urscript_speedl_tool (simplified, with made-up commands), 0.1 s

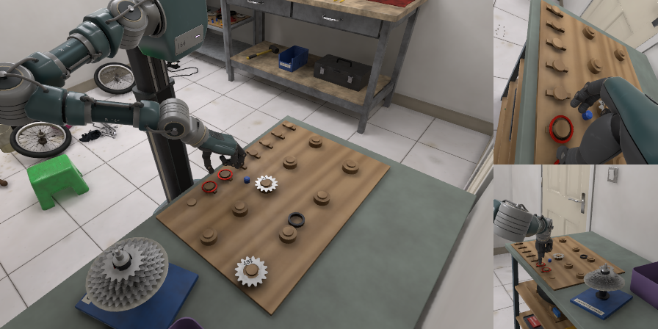R -85 600 660, 1 100 -1, 94 -1 35, 57, tips 15 11 124, 24 83 125, 7 83 126, -10 40 66, -21 39 59. Base. Camera 653, -2 67 74, 100 4 0

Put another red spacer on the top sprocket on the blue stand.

speedl(in_tool([0.001, 0.002, 0.072, 0.00, 0.00, 0.00]), a=5)
rq_move(103)
set_thumb([0.000, 0.000, 0.000])
set_index([0.000, 0.000, 0.000])
set_middle([0.000, 0.000, 0.000])
set_ring([0.000, 0.000, 0.000])
set_little([0.000, 0.000, 0.000])
set_base([0.000, 0.000, 0.00])
